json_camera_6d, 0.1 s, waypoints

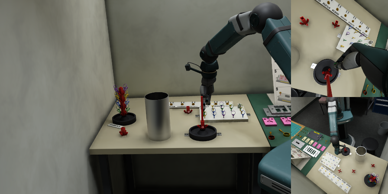R 252 47 1447, -18 96 -20, 35 26 90, 0, tips 14 39 126, 17 49 125, 6 44 67. Base. Camera 653, -8 -94 -34
{"arm": {"position": [0.252, 0.047, 1.447], "rotation": [-0.919, -0.096, 0.382, 0.348, 0.256, 0.902], "gripper": 0.000, "thumb": [0.014, 0.039, 0.126], "index": [0.017, 0.049, 0.125], "middle": [0.006, 0.044, 0.067]}, "base": [0.000, 0.000, 0.000]}

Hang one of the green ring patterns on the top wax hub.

{"arm": {"position": [0.246, 0.068, 1.438], "rotation": [-0.920, -0.078, 0.384, 0.351, 0.270, 0.897], "gripper": 0.000, "thumb": [0.016, 0.049, 0.123], "index": [0.018, 0.046, 0.123], "middle": [0.006, 0.044, 0.068]}, "base": [0.000, 0.000, 0.000]}
